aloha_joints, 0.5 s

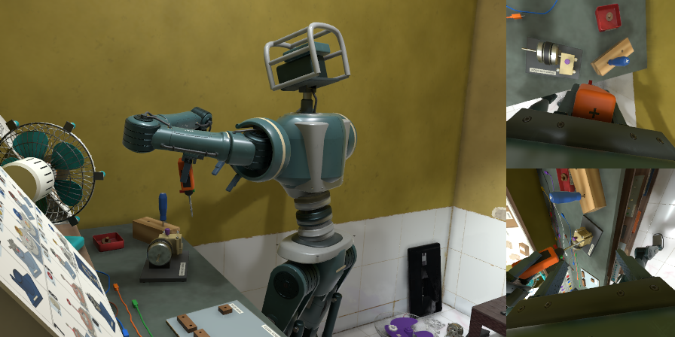R joints 102 42 -108 125 -85 32 -96, 368 12 1086, 7 71 -70, -6 -70 -71, 90. L joints 105 58 -90 136 -94 90 -59, 373 194 1130, 33 2 -94, 65 -73 21, 42. Torso joints 482. Base. Camera -700 1182 1440, 61 -77 -19, -78 -62 3
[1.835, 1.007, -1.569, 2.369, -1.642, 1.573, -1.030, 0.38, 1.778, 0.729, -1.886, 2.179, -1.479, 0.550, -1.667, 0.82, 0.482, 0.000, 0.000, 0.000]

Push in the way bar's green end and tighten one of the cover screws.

[1.879, 1.026, -1.602, 2.362, -1.556, 1.821, -0.799, 0.29, 1.778, 0.729, -1.886, 2.180, -1.480, 0.550, -1.666, 0.82, 0.482, 0.000, 0.000, 0.001]
